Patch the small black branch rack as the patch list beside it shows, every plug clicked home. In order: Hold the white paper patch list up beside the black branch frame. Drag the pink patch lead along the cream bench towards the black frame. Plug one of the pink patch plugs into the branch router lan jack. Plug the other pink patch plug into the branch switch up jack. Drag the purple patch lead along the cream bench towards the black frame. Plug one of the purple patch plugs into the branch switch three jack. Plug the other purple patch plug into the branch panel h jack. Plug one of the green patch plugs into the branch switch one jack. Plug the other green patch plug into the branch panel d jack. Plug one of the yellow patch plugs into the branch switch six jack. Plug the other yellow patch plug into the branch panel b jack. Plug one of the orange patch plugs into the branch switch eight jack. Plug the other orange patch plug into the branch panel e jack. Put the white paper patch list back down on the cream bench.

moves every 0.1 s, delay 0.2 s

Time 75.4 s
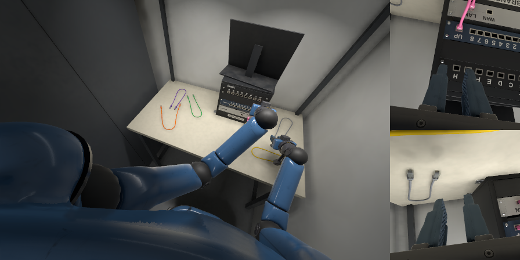C555 R619666358517561577402500522026e570651246 L587622376533556576408500540025e509631295

L499500500500500500500
hold
hold
hold
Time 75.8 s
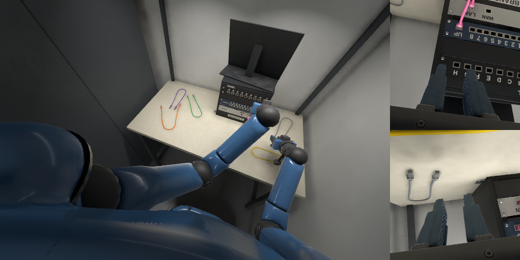C555 R619666358517561577402500522026e570651246 L587622375533556576408500540027e509630295

R498498499 L491502500500497500503
R496496498 L479505500500493500500
R494495497 L463507499499489501500
R491493496 L452509499498485501500
R490491496500501500500 L447511499499483500500
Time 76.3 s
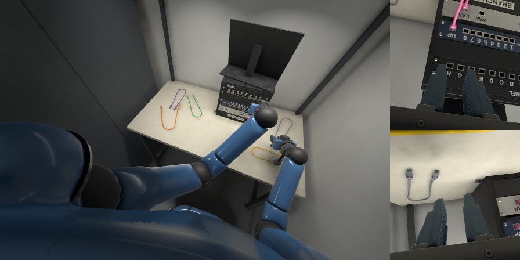C555 R618665357517561577402500522026e569652245 L580624375527556578406500533029e506634293

R490492496 L445512498499483500500
R491492496 L444512498498482500500
R491492496 L445512498498482500500
R490493496 L445512497498482501500
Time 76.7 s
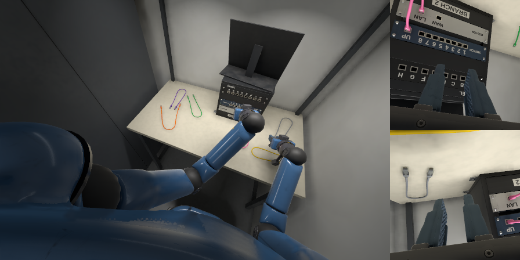C555 R614661356518561577403500523026e568652244 L557629375507558581400500509030e497640290

R490492496 L444512497498482501500
R491492496 L444512497499482500500
R491492497 L445512497499482500500
R490492497 L445512497498482500500
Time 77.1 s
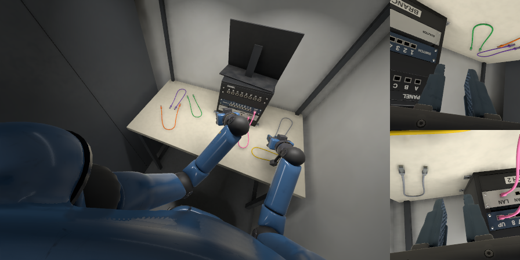C555 R609658353518561577403500523026e567653242 L529635373483561578402500479030e488645287

R490492496 L445512496498482499500
R491492495 L446511496499483499500
R491492496 L446511495499483500500
R490492496500501500500 L446512495498482500500
